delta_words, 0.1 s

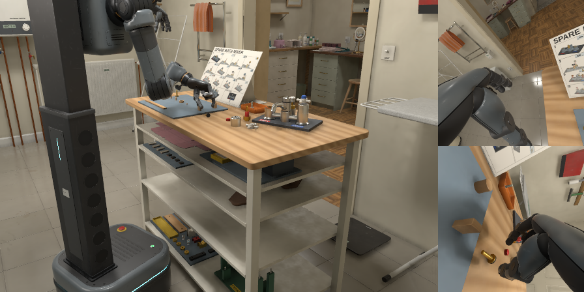R -57 382 1637, 26 76 -59, 96 -14 24, 22, tips 17 19 124, 26 73 125, 6 44 75, -13 40 67. L -315 70 2123, 0 100 0, -46 0 -89, 96, tips 17 13 122, 29 -106 123, 6 -107 125, -18 -107 121. Base. Camera 1288, 0 34 94, 100 1 0

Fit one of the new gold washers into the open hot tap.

R down 3 near 2t500500500i500500500m500500500r500500500 L left 1 B500500500
